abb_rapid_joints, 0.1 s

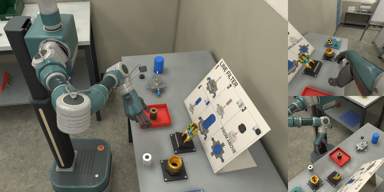R joints 113 62 -123 139 -131 103 -7, 451 -267 158, 53 4 -85, 7 -100 0, 60, tips 15 9 124, 23 84 125, 7 84 125, -10 40 66, -22 39 60. Torso joints 729. Base. Camera 425 -957 968, 1 71 -70, 100 0 1
MoveAbsJ [112.5,62.4,-122.7,139.4,-131.1,102.8,-7.5], vmax, fine, tool0;
g_MoveTo 59.7;
Set_thumb [15.1,9.4,124.3];
Set_index [23.4,84.1,125.4];
Set_middle [6.6,84.1,125.4];
Set_ring [-9.8,40.3,66.3];
Set_little [-21.5,38.8,59.6];
Set_torso [728.8];
Set_base [0.0,0.0,0.0];

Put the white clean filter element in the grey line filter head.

MoveAbsJ [113.2,71.1,-126.2,137.8,-134.8,103.6,-8.3], vmax, fine, tool0;
g_MoveTo 59.8;
Set_thumb [15.1,9.4,124.4];
Set_index [23.2,84.6,125.3];
Set_middle [6.6,84.3,125.5];
Set_ring [-9.9,40.5,66.4];
Set_little [-20.9,38.9,59.0];
Set_torso [726.9];
Set_base [-0.1,-0.1,0.0];
